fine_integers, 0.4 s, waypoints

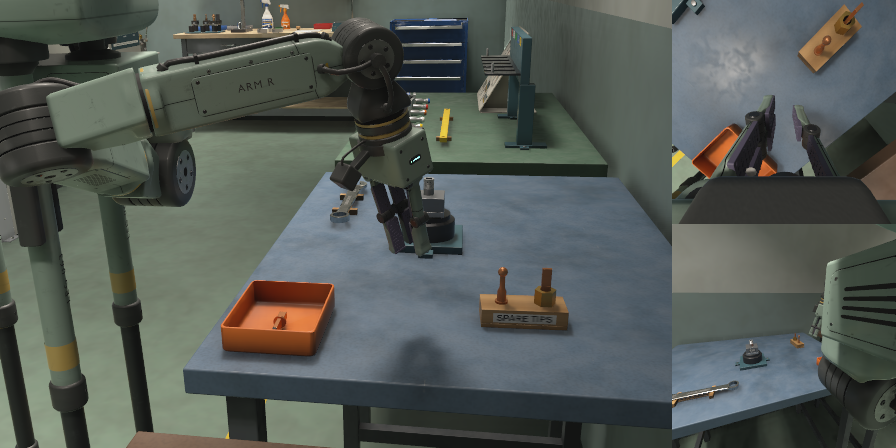R 618 -215 986, 23 20 -95, 64 -77 -1, 22. Base. Camera 564 -1074 1292, -5 95 -32, 100 4 -2
61776,-21542,98593,-28221,-10169,-4310,2201,0,0,0

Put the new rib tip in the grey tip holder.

72022,-20971,98761,-30894,-3814,-2062,2200,-7,-5,1
